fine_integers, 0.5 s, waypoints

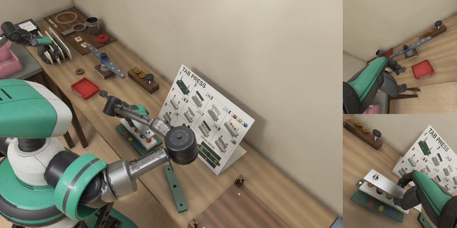R 432 -76 115, 0 2 -100, 95 -31 0, 32, tips 15 24 124, 23 71 125, 6 71 125, -10 43 56, -22 42 51. L 442 410 257, 0 0 -100, -100 0 0, 35, tips 15 -22 124, 23 -72 126, 7 -72 125, -10 -40 66, -21 -39 59. Base. Camera -132 -597 1064, 55 33 -77, 52 -85 0
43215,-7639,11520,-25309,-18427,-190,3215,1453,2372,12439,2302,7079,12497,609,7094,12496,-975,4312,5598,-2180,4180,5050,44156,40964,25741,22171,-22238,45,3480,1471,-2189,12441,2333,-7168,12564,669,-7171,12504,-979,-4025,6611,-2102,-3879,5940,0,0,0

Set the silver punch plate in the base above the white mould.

43128,-7684,10930,-25309,-18428,-197,1754,1728,5283,11520,2160,5614,12107,539,5726,12040,-995,4252,5570,-2146,4181,5045,44128,40941,25766,22173,-22239,46,3436,1457,-2198,12442,2329,-7161,12566,672,-7176,12501,-985,-4025,6581,-2158,-3880,5951,0,-16,-2
